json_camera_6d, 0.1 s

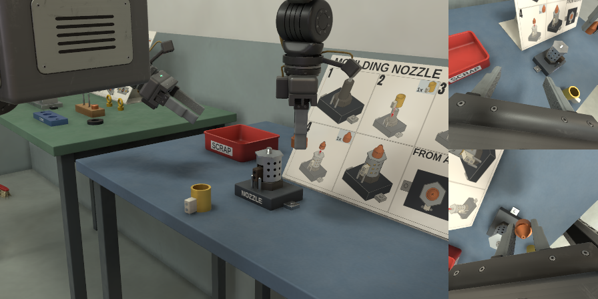R 137 -18 933, 1 96 29, -10 29 -95, 28. L -64 -80 1141, 81 58 7, -12 28 -95, 78. Base. Camera 395, -1 -96 -28
{"right": {"position": [0.137, -0.018, 0.933], "rotation": [0.995, 0.023, -0.101, -0.104, 0.290, -0.951], "gripper": 0.028}, "left": {"position": [-0.064, -0.080, 1.141], "rotation": [0.568, -0.769, -0.294, -0.117, 0.278, -0.953], "gripper": 0.078}, "base": [0.000, 0.000, 0.000]}

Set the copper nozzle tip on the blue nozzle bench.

{"right": {"position": [0.156, -0.006, 0.903], "rotation": [0.961, 0.072, -0.265, -0.275, 0.281, -0.919], "gripper": 0.000}, "left": {"position": [-0.051, -0.074, 1.129], "rotation": [0.574, -0.759, -0.307, -0.143, 0.276, -0.950], "gripper": 0.078}, "base": [0.000, 0.000, 0.000]}
